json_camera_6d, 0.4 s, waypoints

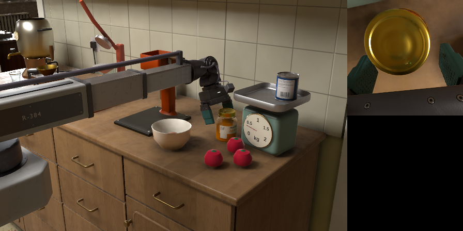R 163 6 1345, 26 96 7, -74 24 -62, 94. Camera 554, -1 -94 -35
{"arm": {"position": [0.163, 0.006, 1.345], "rotation": [0.615, -0.112, -0.781, -0.745, 0.244, -0.621], "gripper": 0.094}}

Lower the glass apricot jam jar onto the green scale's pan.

{"arm": {"position": [0.179, 0.012, 1.328], "rotation": [0.615, -0.112, -0.781, -0.745, 0.243, -0.621], "gripper": 0.094}}
